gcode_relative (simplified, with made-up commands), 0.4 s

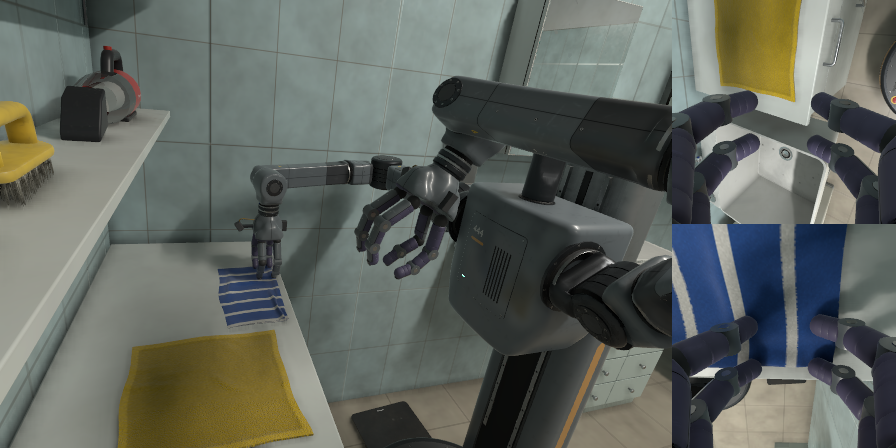R 514 -469 883, 1 0 -100, 5 -100 0, 45, tips 22 -32 176, 22 33 176, -22 32 176, -22 -32 176. L 394 39 1166, 48 -4 -88, -87 -8 -48, 46, tips 22 32 175, 22 -33 176, -22 -33 176, -22 33 176. Camera 690 588 1445, -32 -88 -35, -95 30 11

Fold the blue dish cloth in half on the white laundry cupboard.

T1 G91 G1 X5.1 Y0.6 Z10.9 A0.0 B0.0 C0.0 S46.0
T2 G91 G1 X0.0 Y0.0 Z0.0 A0.0 B0.0 C0.0 S46.3
